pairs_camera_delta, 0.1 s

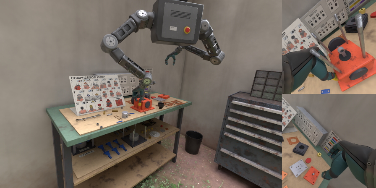R 313 -324 1482, -7 97 23, -88 -17 45, 60, tips 15 9 124, 21 84 126, 4 85 125, -12 85 122. L -25 54 1145, -6 97 22, 68 20 -71, 17, tips 16 -25 125, 16 -69 125, 6 -44 74, -10 -40 66. Base. Camera 425, 6 -97 -24

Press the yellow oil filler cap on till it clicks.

R: position x=+0 y=+0 z=+0 thumb thumb_x=+0 thumb_y=+0 thumb_z=+0 middle middle_x=+0 middle_y=+0 middle_z=+0 ring ring_x=+0 ring_y=+0 ring_z=+0 | L: position x=+11 y=+3 z=-13 rotation rx=+0.6 ry=-0.1 rz=+0.7 grip=-1 thumb thumb_x=+1 thumb_y=+0 thumb_z=+0 index index_x=+0 index_y=+1 index_z=+0 middle middle_x=+0 middle_y=+0 middle_z=+0 ring ring_x=+0 ring_y=+0 ring_z=+0 | base forward=+0 left=+0 turn_left=+0.0
